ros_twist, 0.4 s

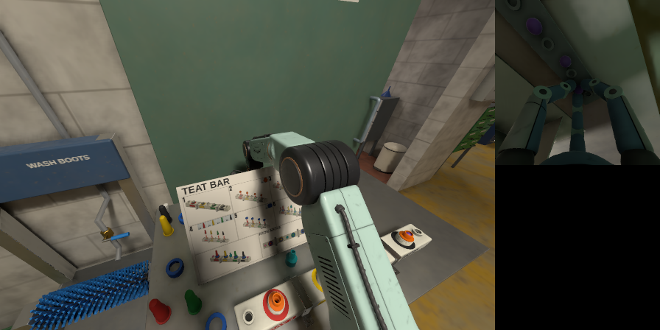R 570 -40 24, 0 -1 -100, 42 -91 1, 12, tips 0 -12 148, 12 7 148, -14 8 148. Base. Camera 70 179 575, 77 -29 -56, -36 -93 0

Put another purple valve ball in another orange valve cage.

twist: {linear: {x: 0.000, y: 0.000, z: 0.000}, angular: {x: 0.00, y: 0.00, z: 0.00}}
gripper: {position: 0.000}
thumb: {thumb_x: 0.000, thumb_y: -0.005, thumb_z: -0.004}
index: {index_x: -0.004, index_y: -0.001, index_z: -0.008}
middle: {middle_x: 0.001, middle_y: -0.002, middle_z: -0.007}
cmd_vel: {linear: {x: 0.000, y: 0.000}, angular: {z: 0.000}}
